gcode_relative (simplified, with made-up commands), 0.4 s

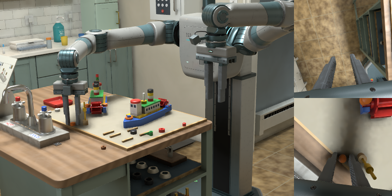R 779 -105 27, 0 0 -100, -61 79 0, 32. L 624 500 210, 0 0 -100, -4 -100 0, 40. Base. Camera 1737 1391 611, -65 -71 -27, -73 68 -3

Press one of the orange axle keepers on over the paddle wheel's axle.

T1 G91 G1 X-0.6 Y-0.4 Z-0.2 A0.0 B0.0 C0.0 S0.4
